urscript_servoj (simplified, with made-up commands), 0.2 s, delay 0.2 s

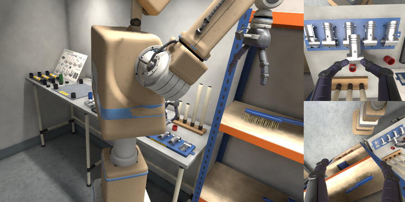R joints 149 12 -121 85 -85 58 60, 365 -188 532, 0 0 -100, 0 100 0, 126, tips 0 -74 146, 0 74 147. L joints 80 36 -107 101 -69 -12 98, 347 264 119, -1 0 -100, -56 83 0, 28, tips 0 23 145, 0 -21 146. Torso joints 687. Base. Camera -172 -676 670, 35 85 -39, 94 -34 10
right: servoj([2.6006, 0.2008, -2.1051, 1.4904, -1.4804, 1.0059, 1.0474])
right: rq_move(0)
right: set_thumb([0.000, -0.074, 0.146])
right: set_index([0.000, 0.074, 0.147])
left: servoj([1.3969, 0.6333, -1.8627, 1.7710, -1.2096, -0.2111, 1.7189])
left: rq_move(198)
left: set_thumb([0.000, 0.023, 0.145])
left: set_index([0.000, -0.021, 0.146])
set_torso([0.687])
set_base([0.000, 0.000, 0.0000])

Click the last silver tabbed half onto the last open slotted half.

right: servoj([2.6015, 0.2027, -2.1038, 1.4922, -1.4805, 1.0062, 1.0485])
left: servoj([1.3852, 0.3080, -1.8148, 1.4858, -1.2553, -0.1528, 1.7625])
left: rq_move(227)
left: set_thumb([0.000, 0.010, 0.141])
left: set_index([0.000, -0.001, 0.138])
set_base([0.000, 0.000, -0.0001])
